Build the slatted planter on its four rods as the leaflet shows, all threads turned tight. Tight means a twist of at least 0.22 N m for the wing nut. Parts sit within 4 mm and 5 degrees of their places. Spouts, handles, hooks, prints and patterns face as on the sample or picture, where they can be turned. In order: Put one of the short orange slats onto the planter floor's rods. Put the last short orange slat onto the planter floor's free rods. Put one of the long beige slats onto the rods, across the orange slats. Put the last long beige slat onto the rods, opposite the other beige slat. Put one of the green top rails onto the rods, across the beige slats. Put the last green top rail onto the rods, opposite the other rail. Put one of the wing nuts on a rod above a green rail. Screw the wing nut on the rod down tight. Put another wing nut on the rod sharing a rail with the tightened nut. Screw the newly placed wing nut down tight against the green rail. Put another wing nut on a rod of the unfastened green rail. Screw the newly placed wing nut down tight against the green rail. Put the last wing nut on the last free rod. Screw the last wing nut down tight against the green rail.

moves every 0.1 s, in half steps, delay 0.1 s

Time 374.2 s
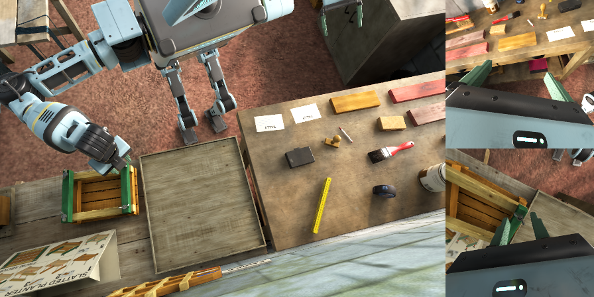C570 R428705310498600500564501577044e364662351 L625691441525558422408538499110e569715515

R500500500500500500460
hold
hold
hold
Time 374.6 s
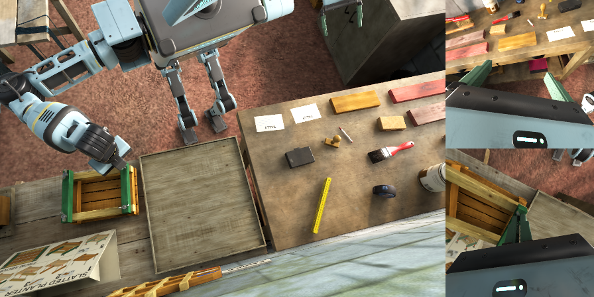C570 R428705310498600500564501577003e364662351 L625691441525558422408538499110e568715515

R500500500500508500500
R500500500500546500500
R500500500498588501500
R500500500498606501500
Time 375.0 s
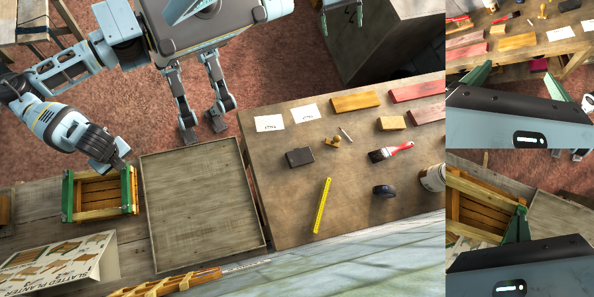C570 R428705310498600500574501567002e364662351 L625691441525558422408538499110e568715515

R500500500498610501500
R500500500497612499500
R500500500496612500500
R502500499497612502500
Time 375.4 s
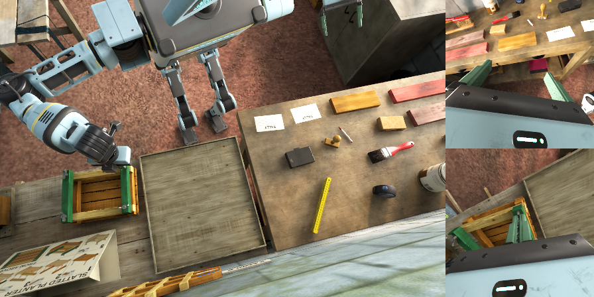C570 R428705310499600501600501492002e364662351 L625691441525558422408538499110e568715515

R503500501497612502500
R502500499495612503500
R500500500495610503500
R500500500495612503500
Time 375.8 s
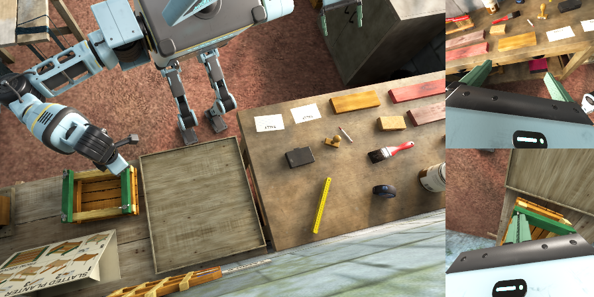C570 R428705310500600502561502421002e364663351 L625691441525558422408538499110e568715515

R500500500496612505500e502494499 Le501500502
R500500500497612507500
R500500500499614506500
R499500498499612506500
